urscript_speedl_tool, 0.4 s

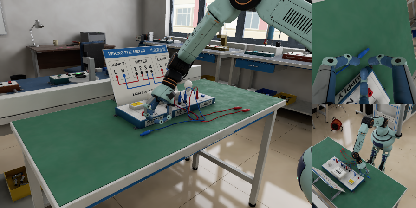R -12 374 806, -42 82 -39, -89 -29 36, 22, tips 0 -19 133, 17 10 133, -16 10 132. Base. Camera 423, 1 35 94, 100 -2 0

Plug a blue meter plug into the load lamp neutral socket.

speedl(in_tool([-0.002, -0.007, 0.061, -0.26, -0.15, 0.44]), a=5)
rq_move(209)
set_thumb([0.000, -0.005, 0.000])
set_index([0.003, 0.003, 0.000])
set_middle([-0.005, 0.002, 0.002])
set_base([0.000, 0.000, 0.000])
